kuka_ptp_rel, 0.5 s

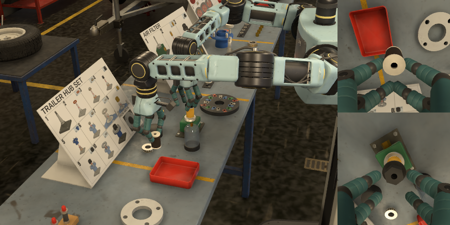R joints 100 10 -106 77 102 -79 -76, 503 -2 124, 0 -1 -100, -77 64 -1, 36, tips 18 -26 131, 19 26 131, -19 26 131, -19 -26 131. L joints 115 40 -124 67 -66 82 89, 578 313 191, 0 0 -100, 36 93 0, 22, tips 18 19 131, 19 -19 130, -19 -5 125, -19 5 125. Torso joints 724. Base. Camera 340 1418 904, 14 -86 -50, -99 -14 -4

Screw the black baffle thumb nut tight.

R: PTP_REL {A1 -1.23, A2 2.13, A3 2.16, A4 4.97, A5 -2.23, A6 -0.58, A7 -46.19}
R: GRIP(30.5)
R: SET_thumb({thumb_x 0.0, thumb_y 5.5, thumb_z 0.0})
R: SET_index({index_x 0.0, index_y -5.4, index_z 0.0})
R: SET_middle({middle_x 0.0, middle_y -5.5, middle_z 0.1})
R: SET_ring({ring_x 0.0, ring_y 5.2, ring_z 0.0})
L: PTP_REL {A1 -0.11, A2 -0.01, A3 -0.02, A4 0.00, A5 -0.02, A6 -0.12, A7 0.00}
L: GRIP(7.4)
SET_torso({t1 1.0})
